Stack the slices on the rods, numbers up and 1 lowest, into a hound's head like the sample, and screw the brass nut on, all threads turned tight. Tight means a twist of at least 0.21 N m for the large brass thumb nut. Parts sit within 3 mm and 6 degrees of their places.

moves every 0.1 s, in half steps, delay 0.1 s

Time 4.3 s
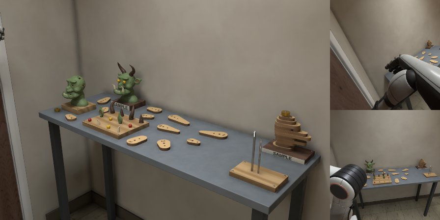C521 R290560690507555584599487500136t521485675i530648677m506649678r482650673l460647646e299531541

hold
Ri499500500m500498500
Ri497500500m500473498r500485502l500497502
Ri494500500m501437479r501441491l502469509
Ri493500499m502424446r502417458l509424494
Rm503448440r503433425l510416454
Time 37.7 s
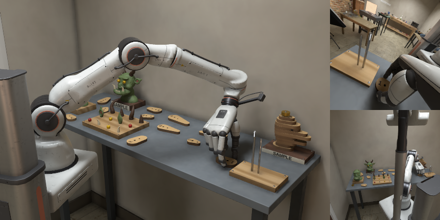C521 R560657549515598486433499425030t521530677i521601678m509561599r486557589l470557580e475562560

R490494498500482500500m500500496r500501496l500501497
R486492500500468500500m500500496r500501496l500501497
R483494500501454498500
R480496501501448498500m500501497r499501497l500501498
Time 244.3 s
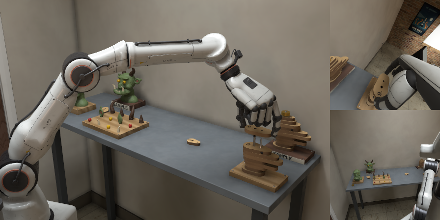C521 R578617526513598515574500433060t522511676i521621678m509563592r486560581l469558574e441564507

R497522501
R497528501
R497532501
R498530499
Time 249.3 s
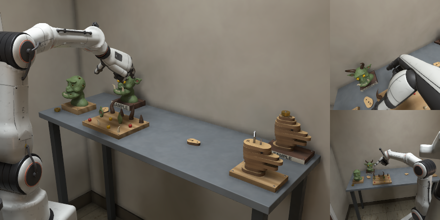C521 R441605660470573561595521522099t521484675i521648676m509562605r486558593l470556584e397549514

R408562570467476494500
R412570561470478494500
R418578552473480493500
R428580540477484494500
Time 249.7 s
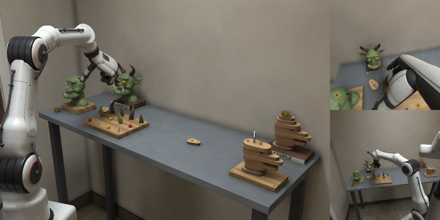C521 R421621674466587535592523533099t521484675i521648676m509562605r486558593l470556584e397558536

R446572526485488497500
R461560517492490497500
R478544511
R488532506
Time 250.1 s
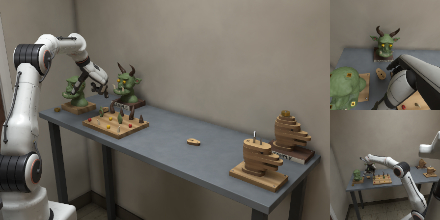C521 R410636679466591522589524538099t521484675i521648676m509562605r486558593l470556584e395564545

R496516502
hold
R502496497499500502500
hold
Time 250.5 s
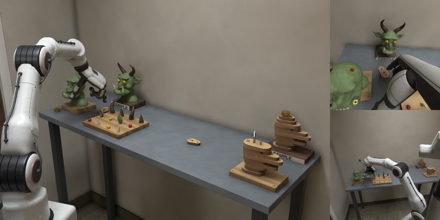C521 R409640680466591523589524538099t521484675i521648676m509562605r486558593l470556584e395564546

R501498498500500500500
hold
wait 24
R500500500
R497514508
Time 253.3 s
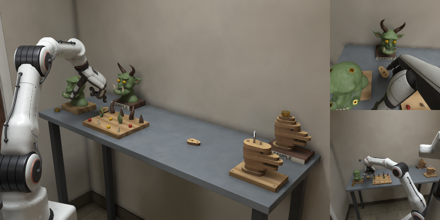C521 R409640680466591522589524538099t521484675i521648676m509562605r486558593l470556584e395564546

R493530517500502500500
R494540515
R496538509503502499500
R501526503
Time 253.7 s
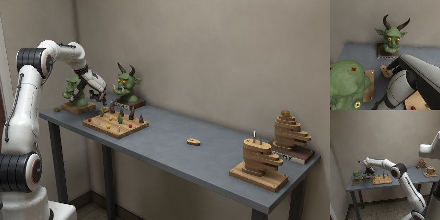C521 R408647684466591522590524537099t521484675i521648676m509562605r486558593l470556584e394567550

R501518498
R501510498
R501506498
hold
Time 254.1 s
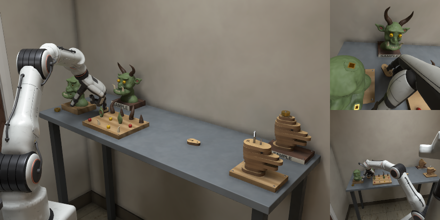C521 R407650684466591524590523537099t521484675i521648676m509562605r486558593l470556584e394568550

Ri501501500
hold
hold
R497502493
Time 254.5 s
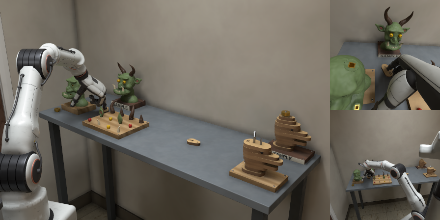C521 R407651684467591524590523537099t521485675i522648676m509562605r486558593l470556584e394568550

R492504487
R487502484
R485502483i499499500
R485502483
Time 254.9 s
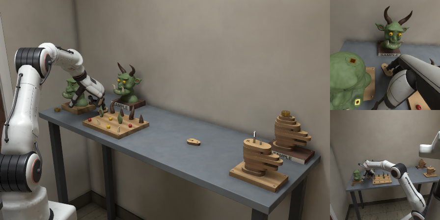C521 R405651682467591524590523537100t521485675i523650676m509562605r486558593l470556584e393566548

R485502483i498499500
R485502483
R485502483
R485502483
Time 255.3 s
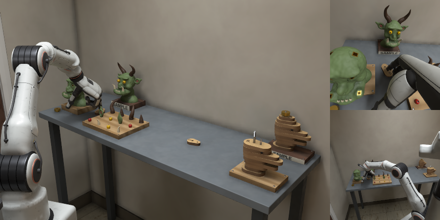C521 R403651679467591524590522537099t521485675i522647677m509562605r486558593l470556584e392564546

R487502484i498501499
R491502489i498502499
hold
hold
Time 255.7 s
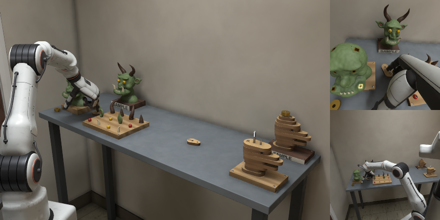C521 R400651677467591524590522537099t521485675i521647676m509562605r486558593l470556584e392563544

hold
Ri499502499
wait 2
Ri499503499
hold
Ri500503499
R502500497t500507502i500498501
R502486497t500513502i500492502
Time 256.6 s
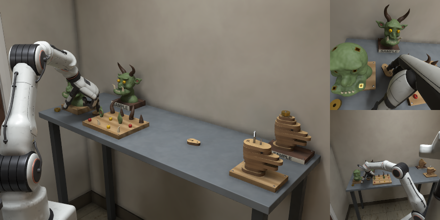C521 R400651677467591524590522537098t521486676i521649676m509562605r486558593l470556584e391563544

R501468498498498503500t500515501i500489502
R503446499496492499500t500510500i500489501
R510438500495482494500t500508499i500488500
R519448501494466488500t500510500i500489500
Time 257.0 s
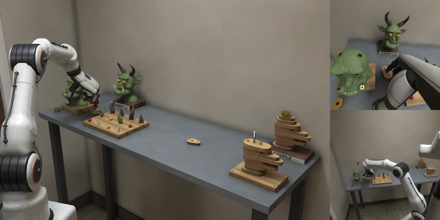C521 R401643677467592521589523540076t521501677i521635678m509562605r486558593l470556584e392562543

R528462502496452485500t500510500i500489500
R533476501500448486500t500504500i500496500
R534484499505448489500t500503500i500496500
R536494498507448490500t500499500i500499500
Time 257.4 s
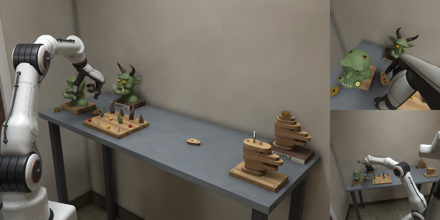C521 R407636677473596508571515569060t522511677i521623678m509562605r486558593l470556584e395562543

R536502498510450490500t500504500i500495500m500500497r500500498l500500498
R534506497511452491500t500499500i500501500m500501500r500499500l500500501
R529512496508456491500t500503500i500497500m500500499r500500499l500499500
R524524497508456488500t499500500i500499500m500500502r500500501l500500501
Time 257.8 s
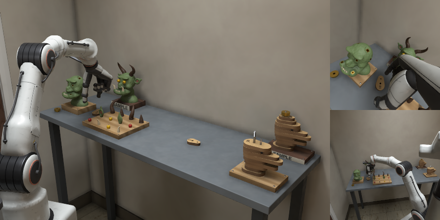C521 R414637677478598504541506591058t522512677i521621678m509562604r486557593l470556584e399561541

R514532500507460486500t500503500i500497500m500499500
R503534499505474489500t500499500i500501500m500500501
R497530498t500499500i500501500
R497516498501498498500t500499500
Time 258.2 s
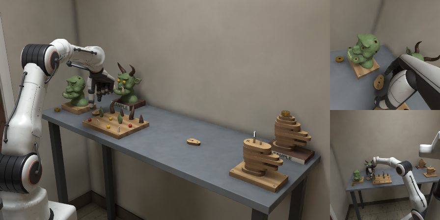C521 R417644677486599503518500598056t521513677i521620678m509562605r486557593l469556584e402563542

hold
hold
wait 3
R502498497
hold
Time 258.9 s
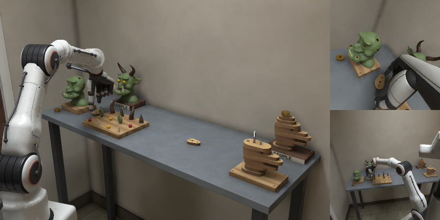C521 R417645677487599503518499598057t521513677i521620678m509562605r486557593l469556584e402563542

R501496496
hold
hold
R503508514
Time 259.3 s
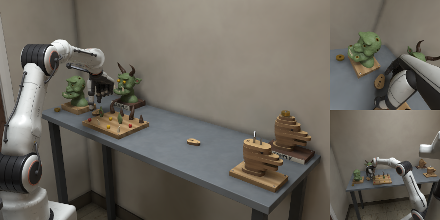C521 R417645677487599503518499598057t521513677i521620678m509562605r486557593l469556584e402562542

R504518529502502501500
R503532534
R503536531
R504534522
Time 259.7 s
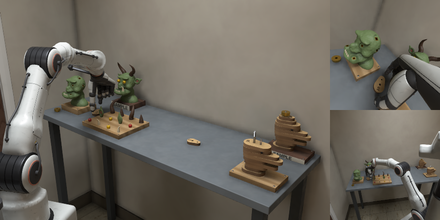C521 R417649682486599503519499598057t521513677i521620678m509562605r486557593l469556584e403566547

R502526511
R501518503
R501512498
R501508498
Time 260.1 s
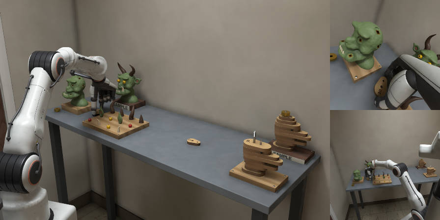C521 R417656686486599503519499598057t521513677i521620678m509562605r486557593l469556584e404570551

R501506498
hold
hold
R499500497t500505500i500495500
Rt500511500i500490500
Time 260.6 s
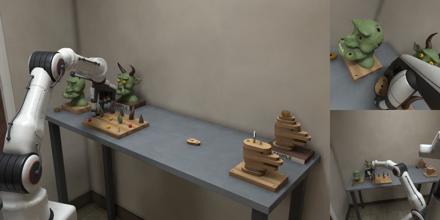C521 R418657686486599503519499598056t521513677i521619678m509562605r486557593l469556584e404570552

Rt500511500i500489500
Rt500511500i500488500
Rt500500499i500499500
Rt501504499i501496499m500500498r500500498l501500498
Rt501506499i501495499m500499495r500500496l501501496
